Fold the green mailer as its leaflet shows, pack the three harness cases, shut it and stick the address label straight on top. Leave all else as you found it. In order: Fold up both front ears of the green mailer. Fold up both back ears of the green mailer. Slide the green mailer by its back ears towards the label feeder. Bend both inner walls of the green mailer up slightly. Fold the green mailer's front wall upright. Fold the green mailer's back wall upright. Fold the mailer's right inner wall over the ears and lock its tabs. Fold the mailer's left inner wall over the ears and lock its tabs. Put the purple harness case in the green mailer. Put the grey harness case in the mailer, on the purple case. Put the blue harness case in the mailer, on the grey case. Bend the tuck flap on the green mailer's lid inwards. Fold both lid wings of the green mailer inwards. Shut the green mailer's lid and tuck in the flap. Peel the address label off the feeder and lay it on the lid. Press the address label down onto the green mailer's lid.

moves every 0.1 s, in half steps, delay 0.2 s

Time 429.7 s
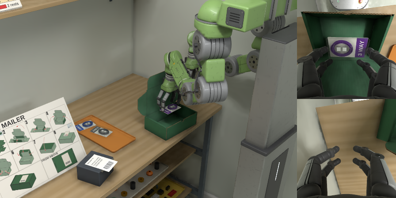C528 R564732750500600500430500429034t519475647i518525647m482524646r482476646e607678686 L529736691495600505428500430095t518558646i518446646m482453647r482538647e551679613

L501566496r500503500
L501558496502498501500m500499500r500501500
L502550494t500491501i500513501m500505500r500495500
L502538497t500487501i500519500m500511500r500489499
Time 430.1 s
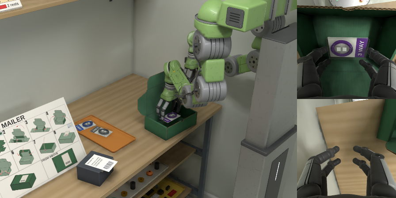C528 R564732750500600500430500429034t519475647i518525647m482524646r482476646e607678686 L530750691496600505428500430096t518559646i518446646m482449647r482544647e551683613

L502528497t500482501i500527499m500518500r500482498
L501514498t500483500i500523499m500512499r500488498
L500504497t500487501i500517500m500502500r500499500
Lt500490501i500514500m500493500r500508501
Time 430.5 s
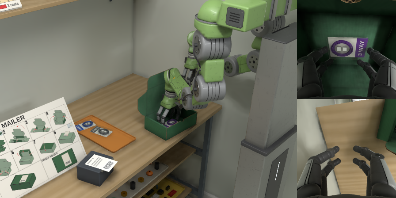C528 R564732750500600500430500429034t519475647i518525647m482524646r482476646e607678686 L530759691495600505429500430095t518558647i518447646m482458647r482534646e551685613

Lt500492501i500511501m500489501r500511502
L501498498500500500500t500495500i500508500m500494500r500506500
Lt500498500i500503500m500502499r500497499
Lt500501500i500501500m500507499r500493499
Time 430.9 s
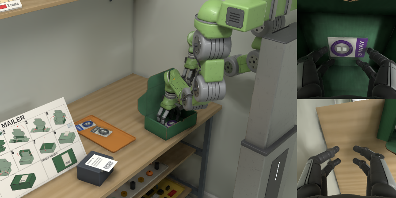C528 R564732750500600500430500429034t519475647i518525647m482524646r482476646e607678686 L530760691495600505429500430095t518558646i518447646m482458647r482536646e551685613

Lt500501500i500499500m500505499r500495499
Lt500502500i500499500m500501500r500499500
Lt500502500i500498500m500498500r500502500
Lt500504500i500495500m500493500r500507500
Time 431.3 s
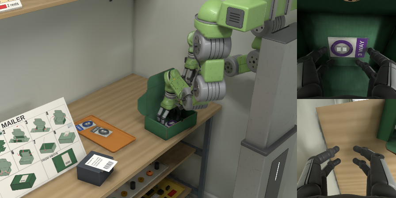C528 R564732750500600500430500429034t519475647i518525647m482524646r482476646e607678686 L530760691495600505429500430098t518560646i518445646m482461646r482533646e551685613

Lt500506500i500490500m500482500r500519501
Lt500509500i500486500m500477500r500529501
Lt500504500i500490500
Lt500500501i500497500
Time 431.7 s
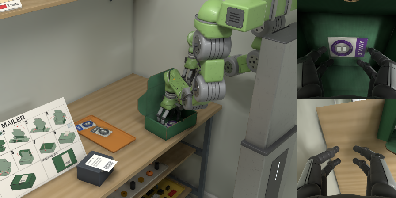C528 R564732750500600500430500429034t519475647i518525647m482524646r482476646e607678686 L530760691495600505429500430108t518564646i518440646m482454647r482540646e551685613

Lt500496500i500502500
Lt500496500i500504500
Li500504500r500501500
hold
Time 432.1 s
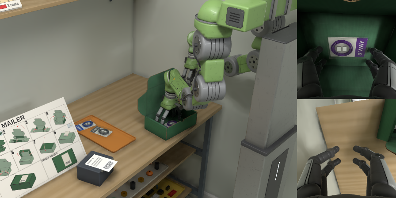C528 R564732750500600500430500429034t519475647i518525647m482524646r482476646e607678686 L530760691495600505429500430116t518565646i518433646m482436647r482563647e551685613

hold
L500452497
L496408492498500499500
L489408474497500498500
L477430453494500495500
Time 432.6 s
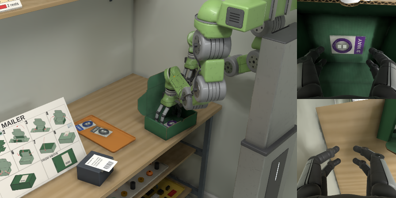C528 R564732750500600500430500429034t519475647i518525647m482524646r482476646e607678686 L530753691495600505429500430112t518564646i518436647m482436647r482564647e551684612

L458454432493500492500
L445476417493500492500
L435492410
L431500412
